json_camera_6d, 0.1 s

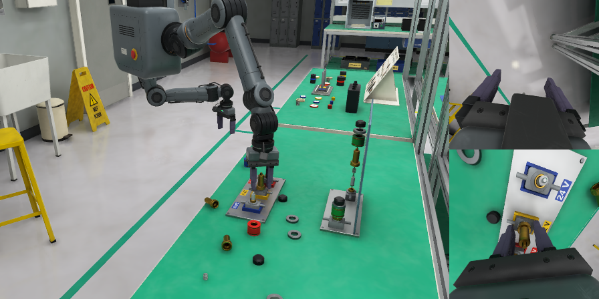R 117 111 1334, -1 92 39, -99 4 -12, 40. L 9 -111 2239, 0 92 39, 62 31 -72, 94. Base. Camera 1468, 0 -92 -39
{"right": {"position": [0.117, 0.111, 1.334], "rotation": [0.126, 0.383, -0.915, -0.992, 0.041, -0.119], "gripper": 0.040}, "left": {"position": [0.009, -0.111, 2.239], "rotation": [0.785, -0.237, 0.572, 0.620, 0.306, -0.723], "gripper": 0.094}, "base": [0.000, 0.000, 0.000]}

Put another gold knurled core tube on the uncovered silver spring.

{"right": {"position": [0.117, 0.091, 1.325], "rotation": [0.146, 0.381, -0.913, -0.989, 0.051, -0.137], "gripper": 0.040}, "left": {"position": [0.008, -0.111, 2.239], "rotation": [0.785, -0.237, 0.572, 0.620, 0.305, -0.723], "gripper": 0.094}, "base": [0.000, 0.000, 0.000]}
